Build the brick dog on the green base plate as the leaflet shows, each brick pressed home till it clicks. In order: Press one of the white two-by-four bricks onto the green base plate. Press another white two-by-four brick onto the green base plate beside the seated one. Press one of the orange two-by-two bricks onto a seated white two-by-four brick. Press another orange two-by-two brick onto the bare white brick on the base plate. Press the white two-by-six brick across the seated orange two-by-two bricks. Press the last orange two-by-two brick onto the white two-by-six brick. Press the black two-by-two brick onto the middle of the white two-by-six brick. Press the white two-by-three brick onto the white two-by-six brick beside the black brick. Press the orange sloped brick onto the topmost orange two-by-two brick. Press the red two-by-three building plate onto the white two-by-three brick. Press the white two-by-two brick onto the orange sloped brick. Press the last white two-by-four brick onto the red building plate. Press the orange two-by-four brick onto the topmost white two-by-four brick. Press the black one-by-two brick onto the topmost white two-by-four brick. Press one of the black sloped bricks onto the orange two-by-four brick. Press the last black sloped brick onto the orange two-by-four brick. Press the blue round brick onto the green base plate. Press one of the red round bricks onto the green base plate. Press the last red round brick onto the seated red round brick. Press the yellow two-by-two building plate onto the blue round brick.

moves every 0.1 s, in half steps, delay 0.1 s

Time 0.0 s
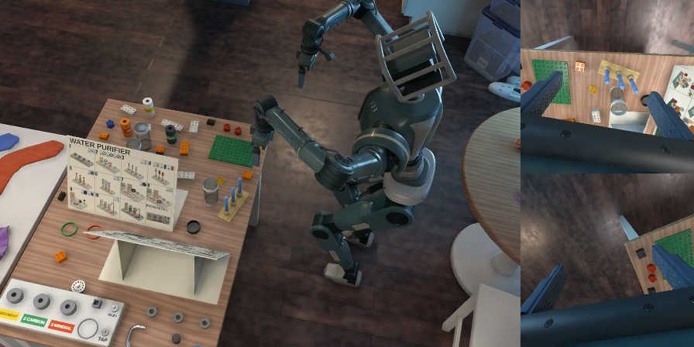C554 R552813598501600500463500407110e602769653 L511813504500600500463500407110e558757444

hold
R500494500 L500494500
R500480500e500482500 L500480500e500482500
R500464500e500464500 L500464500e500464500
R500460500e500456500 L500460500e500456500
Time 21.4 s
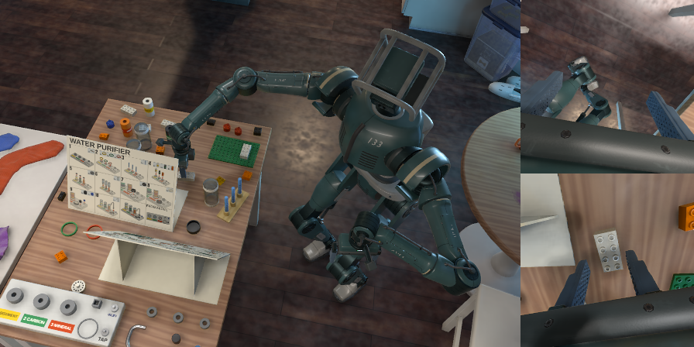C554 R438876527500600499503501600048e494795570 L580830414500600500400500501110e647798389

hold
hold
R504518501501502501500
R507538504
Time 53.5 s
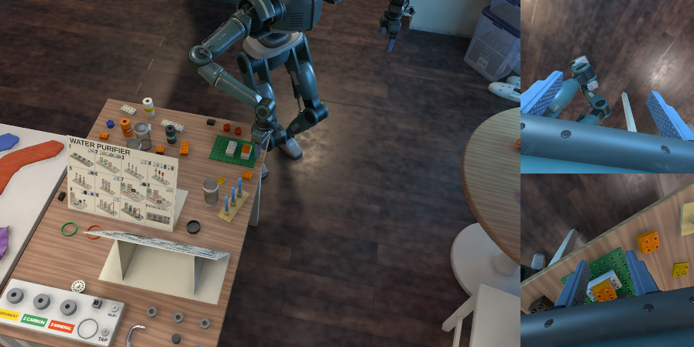C554 R510870547495598483463482409048e451794594 L643830675500600500506500400110e664797744

R491510471512410511500
R481512470510410509500
R476512470512410508500
R471512469510410507500
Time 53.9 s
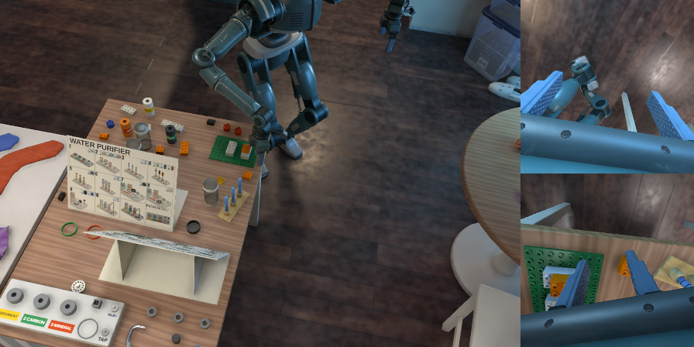C554 R508872541497599490526491404048e454795592 L643830675500600500506500400110e664797744

R469510469510410507500
R466510469510412504500
R467510471510416501500e512500492
R473510476507430501500e512500492
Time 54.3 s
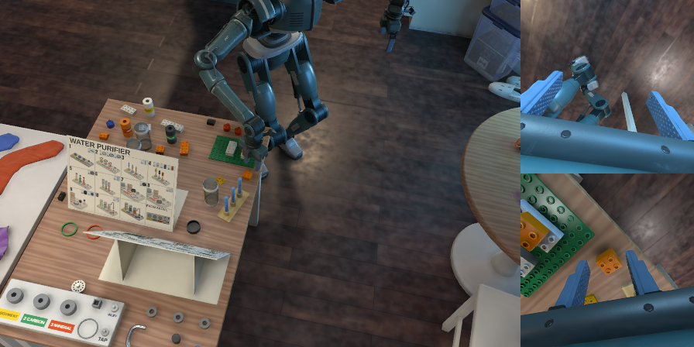C554 R501875535499600497579499438048e456796591 L643830675500600500506500400110e664797744

R483506483504448501500e511502494
R491504492503472500500e504502498
hold
hold
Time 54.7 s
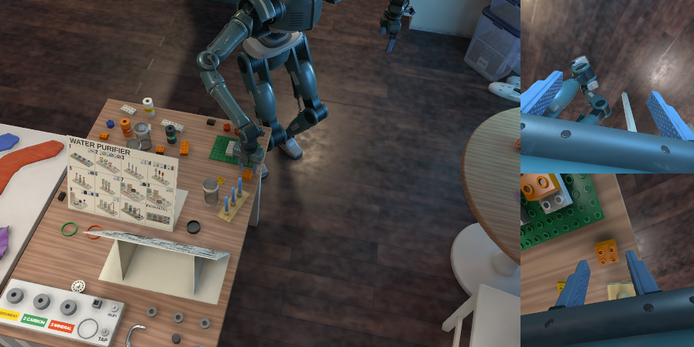C554 R498876532500600500594500466048e458796590 L643830675500600500506500400110e664797744

R500500500
R499502499
R497516497
R497534495
R498546496
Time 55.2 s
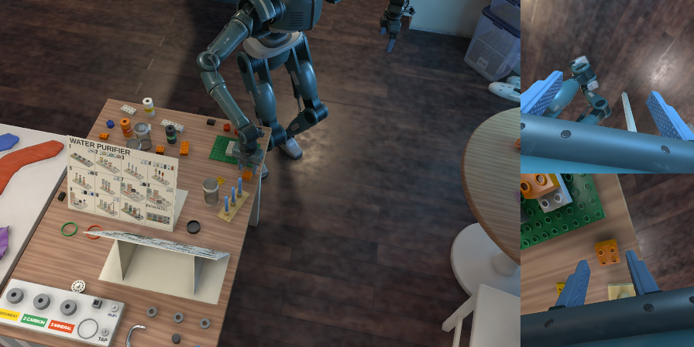C554 R497878531500600500594501465048e458796590 L643830676500600500506500400110e664797744

R499544499
R500528500
R500510500
hold
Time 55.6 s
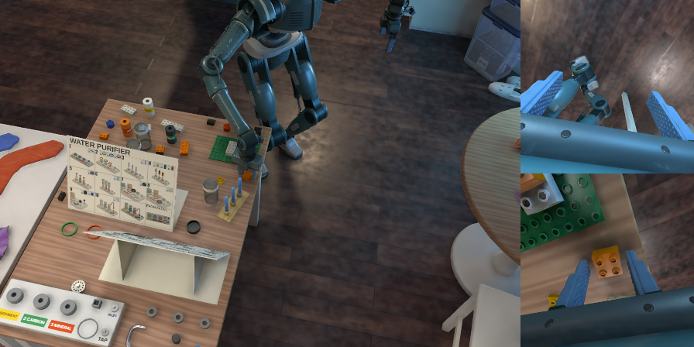C554 R497886531500600500594500465048e461799588 L643830675500600500506500400110e664797744

hold
hold
R500500500500500500460
R500500500500500500460
R500500500500500500460
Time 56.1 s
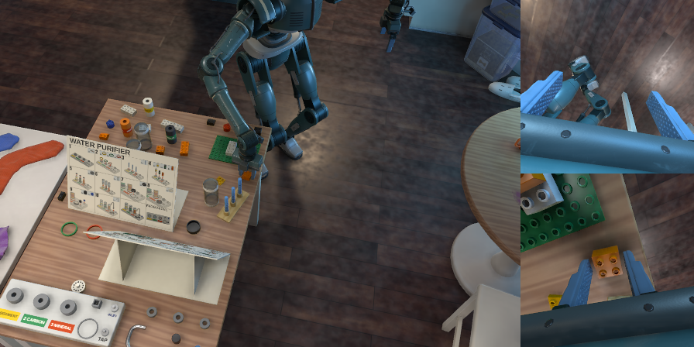C554 R497885531500600500594500465037e461799588 L643830675500600500506500400110e663797744

R500500500500500500467
hold
hold
R500476500
R504450504500498500500
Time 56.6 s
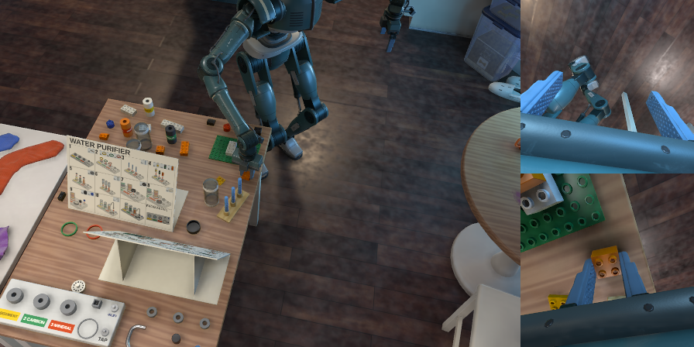C554 R497885531500600500594500465031e461799588 L643830675500600500506500400110e664797744

R529428521499492499500
R556424542500484500500
R580432561500476500500
R592448571500472500500
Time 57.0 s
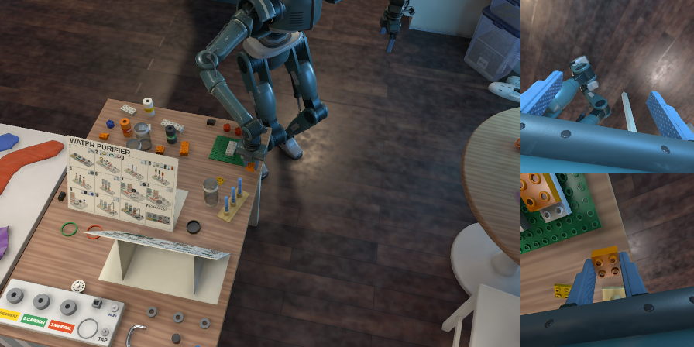C554 R503872535500600499596500471031e457795590 L643830675500600500506500400110e664797744

R599458578500470500500e520490486
R601464577501470501500e530488481
R601464579503470500500e538490478
R599466578501470499500
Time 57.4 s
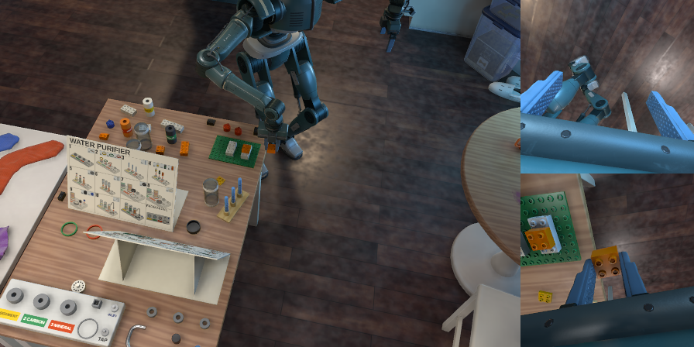C554 R523863551499600499600501492031e460792588 L643830675500600500506500400110e664797744

R598466577501470499500
R595468571500470500500
R578474559500476500500
R555482544500484500500
